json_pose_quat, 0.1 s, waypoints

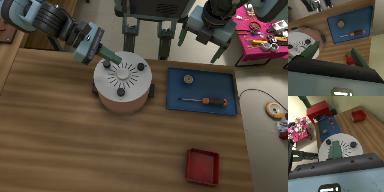R 382 -106 225, 14 84 -53, 99 -16 0, 0. L 353 138 276, 1 0 -100, 46 89 0, 102. Base. Camera 718 -32 730, -40 4 -92, -7 100 7
{"right": {"position": [0.382, -0.106, 0.225], "rotation": [0.314, -0.666, -0.566, -0.371], "gripper": 0.000}, "left": {"position": [0.353, 0.138, 0.276], "rotation": [0.004, 0.235, 0.972, 0.000], "gripper": 0.102}, "base": [0.000, 0.000, 0.000]}

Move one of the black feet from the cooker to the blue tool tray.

{"right": {"position": [0.382, -0.106, 0.220]}, "left": {"position": [0.351, 0.086, 0.264], "gripper": 0.047}}
